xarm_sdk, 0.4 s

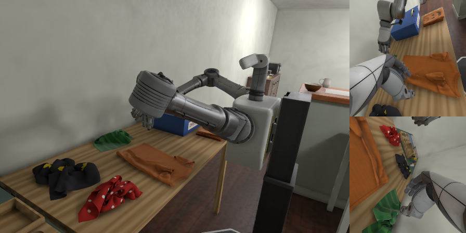R 705 13 980, 58 9 -81, -7 100 6, 38, tips 14 23 134, 25 77 135, 6 78 135, -11 79 131. L 459 235 1043, -11 14 -98, -57 80 17, 37, tips 14 -24 134, 25 -78 135, 6 -78 136, -12 -79 131. Base. Camera -142 1065 1426, 47 -83 -31, -86 -51 7
right.set_servo_cartesian([705.2, 13.2, 980.3, 175.4, 35.7, -178.5])
right.set_gripper_position(313)
right.move_thumb(14.1, 23.3, 134.1)
right.move_index(24.7, 77.5, 135.3)
right.move_middle(6.4, 77.9, 135.1)
right.move_ring(-11.5, 78.8, 131.4)
left.set_servo_cartesian([458.7, 234.7, 1043.0, 170.0, -0.4, -144.7])
left.set_gripper_position(306)
left.move_thumb(14.2, -24.1, 134.4)
left.move_index(24.8, -77.6, 135.3)
left.move_middle(6.2, -77.9, 135.7)
left.move_ring(-11.7, -78.6, 131.0)
base.move(0.0, 0.0, 0.0)

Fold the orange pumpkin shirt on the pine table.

right.set_servo_cartesian([674.9, -5.4, 958.5, 176.9, 12.3, -193.9])
right.set_gripper_position(317)
right.move_thumb(14.1, 22.3, 134.2)
right.move_index(24.8, 77.8, 135.0)
right.move_middle(6.5, 78.3, 135.6)
right.move_ring(-11.5, 78.8, 131.7)
left.set_servo_cartesian([458.6, 234.5, 1043.1, 170.0, -0.4, -144.6])
left.set_gripper_position(310)
left.move_thumb(14.0, -24.0, 134.4)
left.move_index(24.7, -77.7, 135.6)
left.move_middle(6.3, -77.7, 135.6)
left.move_ring(-11.8, -79.3, 131.0)
base.move(0.0, 0.1, 0.0)
